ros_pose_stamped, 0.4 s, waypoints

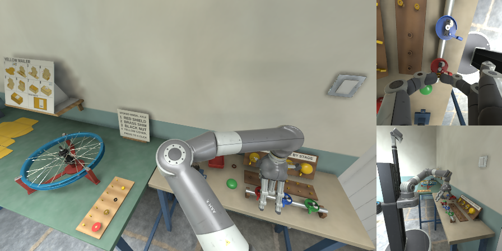R 455 -78 99, -7 -1 -100, -100 -5 7, 4, tips 0 -16 158, 30 105 172, 0 11 160, -30 100 174. Base. Camera 24 176 735, 76 17 -62, 22 -98 0
pose: {position: {x: 0.4545, y: -0.0781, z: 0.0986}, orientation: {x: 0.725, y: -0.688, z: -0.021, w: 0.030}}
gripper: {position: 0.0039}
thumb: {thumb_x: 0.0000, thumb_y: -0.0159, thumb_z: 0.1584}
index: {index_x: 0.0303, index_y: 0.1054, index_z: 0.1719}
middle: {middle_x: 0.0000, middle_y: 0.0113, middle_z: 0.1604}
ring: {ring_x: -0.0303, ring_y: 0.1003, ring_z: 0.1737}
base: {forward: 0.0000, left: 0.0000, turn_left: 0.000}

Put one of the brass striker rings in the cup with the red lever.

pose: {position: {x: 0.4500, y: -0.0661, z: 0.0823}, orientation: {x: 0.685, y: -0.728, z: -0.027, w: 0.026}}
gripper: {position: 0.0000}
thumb: {thumb_x: 0.0000, thumb_y: -0.0120, thumb_z: 0.1564}
index: {index_x: 0.0303, index_y: 0.1109, index_z: 0.1678}
middle: {middle_x: 0.0000, middle_y: 0.0053, middle_z: 0.1574}
ring: {ring_x: -0.0303, ring_y: 0.0999, ring_z: 0.1739}
